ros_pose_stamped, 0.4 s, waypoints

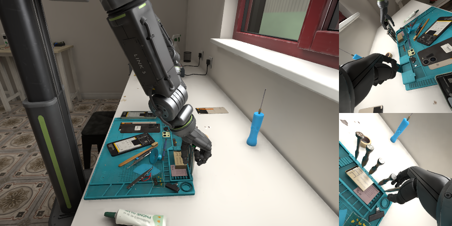R 367 -488 827, -13 -3 -99, 99 -4 -13, 24, tips 12 21 105, 20 57 105, 5 58 106, -8 34 55, -18 32 50. L 421 -120 842, -6 0 -100, -13 99 1, 0, tips 28 -65 79, 24 -89 104, 5 -33 54, -8 -32 49, -18 -31 46. Base. Camera 189 -866 1180, 25 86 -45, 96 -26 2
right_pose: {position: {x: 0.3665, y: -0.4876, z: 0.8265}, orientation: {x: -0.718, y: -0.693, z: 0.057, w: 0.036}}
right_gripper: {position: 0.0242}
right_thumb: {thumb_x: 0.0123, thumb_y: 0.0208, thumb_z: 0.1049}
right_index: {index_x: 0.0202, index_y: 0.0574, index_z: 0.1055}
right_middle: {middle_x: 0.0049, middle_y: 0.0577, middle_z: 0.1057}
right_ring: {ring_x: -0.0084, ring_y: 0.0336, ring_z: 0.0554}
right_little: {little_x: -0.0180, little_y: 0.0325, little_z: 0.0502}
left_pose: {position: {x: 0.4208, y: -0.1195, z: 0.8420}, orientation: {x: 0.063, y: -0.998, z: -0.003, w: 0.028}}
left_gripper: {position: 0.0000}
left_thumb: {thumb_x: 0.0277, thumb_y: -0.0652, thumb_z: 0.0791}
left_index: {index_x: 0.0236, index_y: -0.0891, index_z: 0.1042}
left_middle: {middle_x: 0.0046, middle_y: -0.0334, middle_z: 0.0537}
left_ring: {ring_x: -0.0079, ring_y: -0.0317, ring_z: 0.0494}
left_little: {little_x: -0.0182, little_y: -0.0313, little_z: 0.0462}
base: {forward: 0.0000, left: 0.0000, turn_left: 0.000}

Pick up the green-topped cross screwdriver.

right_pose: {position: {x: 0.3661, y: -0.4863, z: 0.8264}, orientation: {x: -0.718, y: -0.695, z: 0.027, w: 0.026}}
right_gripper: {position: 0.0238}
right_thumb: {thumb_x: 0.0125, thumb_y: 0.0206, thumb_z: 0.1049}
right_index: {index_x: 0.0202, index_y: 0.0575, index_z: 0.1055}
right_middle: {middle_x: 0.0048, middle_y: 0.0581, middle_z: 0.1057}
right_ring: {ring_x: -0.0084, ring_y: 0.0335, ring_z: 0.0551}
right_little: {little_x: -0.0176, little_y: 0.0330, little_z: 0.0499}
left_pose: {position: {x: 0.4209, y: -0.1196, z: 0.8420}, orientation: {x: 0.063, y: -0.998, z: -0.003, w: 0.028}}
left_thumb: {thumb_x: 0.0277, thumb_y: -0.0653, thumb_z: 0.0789}
left_index: {index_x: 0.0240, index_y: -0.0923, index_z: 0.1023}
left_middle: {middle_x: 0.0046, middle_y: -0.0334, middle_z: 0.0536}
left_ring: {ring_x: -0.0079, ring_y: -0.0318, ring_z: 0.0493}
left_little: {little_x: -0.0181, little_y: -0.0313, little_z: 0.0461}
